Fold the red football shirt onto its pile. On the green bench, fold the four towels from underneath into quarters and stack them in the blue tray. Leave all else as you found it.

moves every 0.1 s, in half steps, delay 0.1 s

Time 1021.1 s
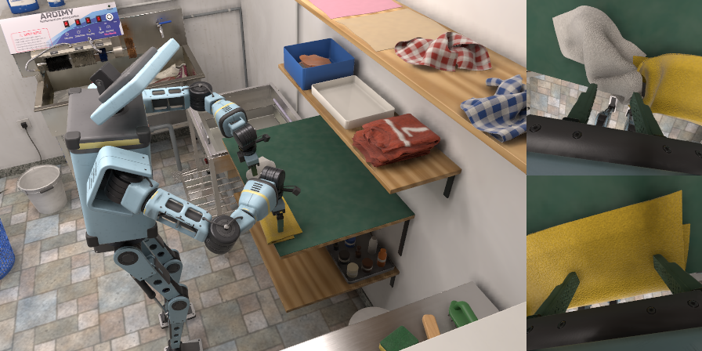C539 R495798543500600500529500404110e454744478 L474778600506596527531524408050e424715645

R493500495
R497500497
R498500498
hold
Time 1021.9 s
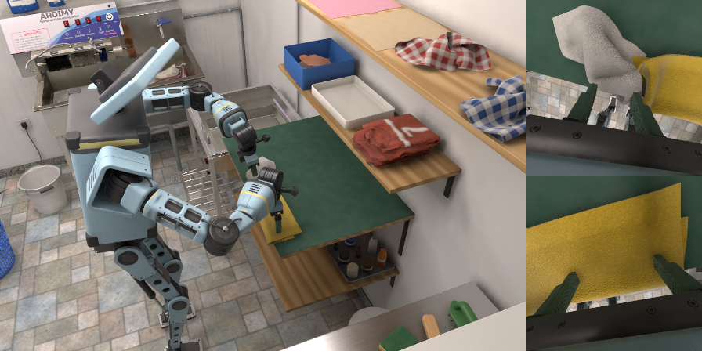C539 R493798542500600500529500404110e454744476 L474778600506596527531524408050e424715645

R519492512
R519494512
R519500512
R517504511
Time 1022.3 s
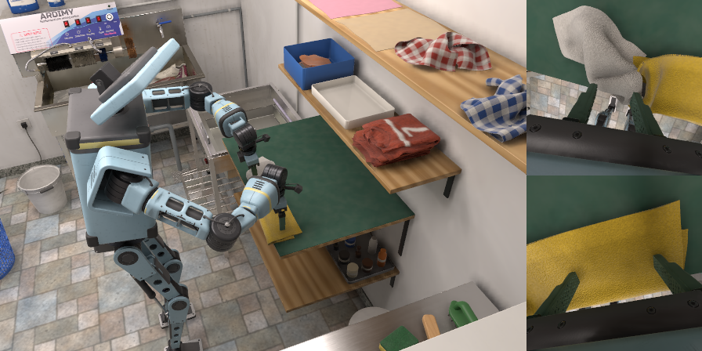C539 R497797544500600500529500404110e455743480 L474778600506596527531524408050e424715645

R514508509
R510510506
R503512503
hold
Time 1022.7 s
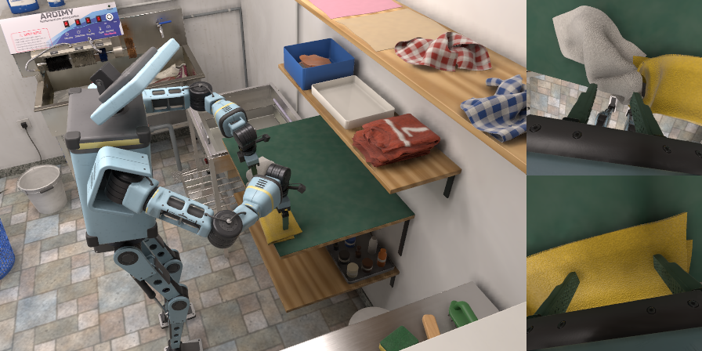C539 R500798546500600500529500404110e456743483 L474778600506596527531524408050e424715645

hold
hold
R496504499
R493504497
R490504494
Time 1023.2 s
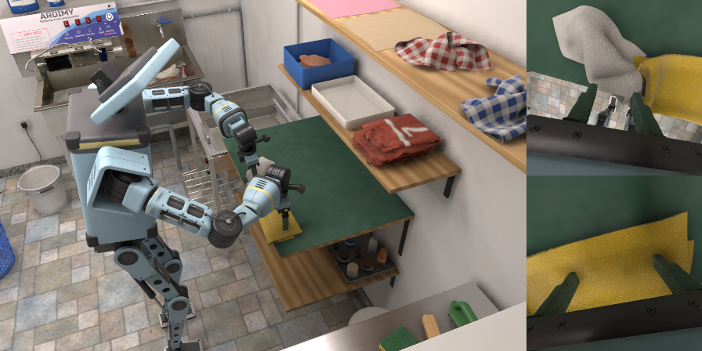C539 R500799546500600500529500404110e456743483 L474778600506596527531524408050e424715645

R488502492
R486504491
R484504491
R484504491
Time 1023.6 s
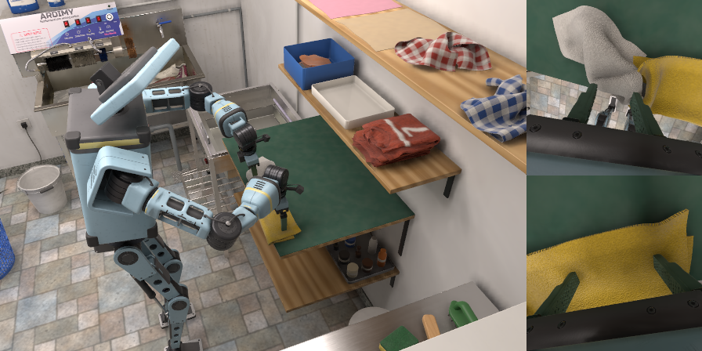C539 R498799545501600500530500405110e455744481 L474778600506596527531524408050e424715645

R484504491
R486504491
R486504491
R486504491
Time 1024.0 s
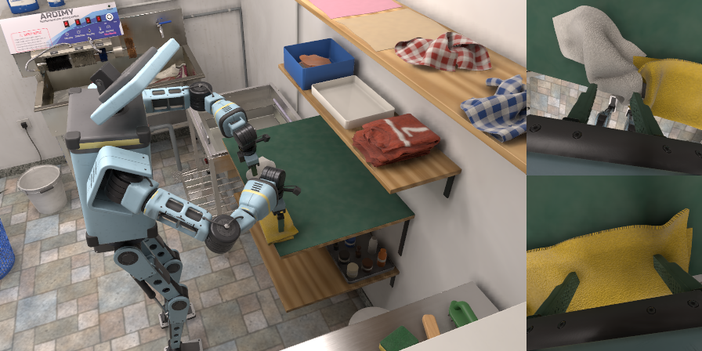C539 R495799544501600500530500404110e454744479 L474778600506596527531524408050e424715645

R488504492
R490504494
R490504494
hold
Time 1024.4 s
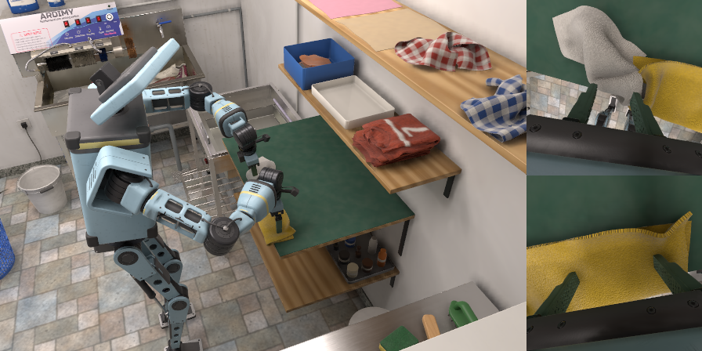C539 R493799543501600500530500404110e454744477 L474778600506596527531524408050e424715645

hold
hold
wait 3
L500502498498506502500
L499506496497516503495
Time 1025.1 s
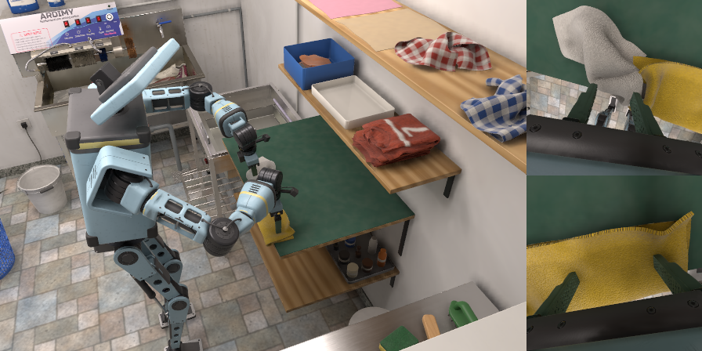C539 R493799542501600500529500404110e454745476 L474778600506596527531524408050e424715645

L498510492493524504500
L500512490491532506492
L500512490492534508500e498502509
L499512488491534506500e497500507
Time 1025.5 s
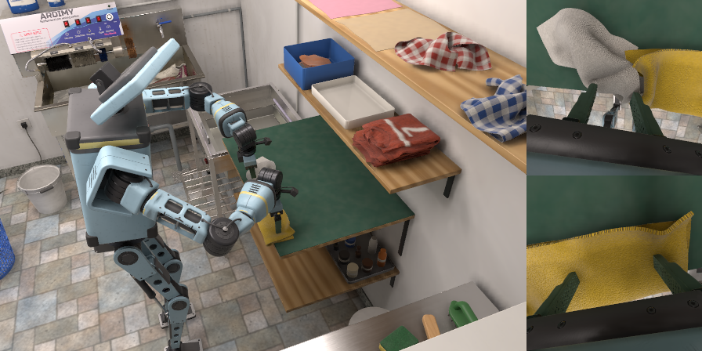C539 R493799542501600500529500404110e454745476 L474780598507598521511520403046e424716647

L499512488491534506496
L497512488491534506493
L498514490492536508500
L498512490492536508496
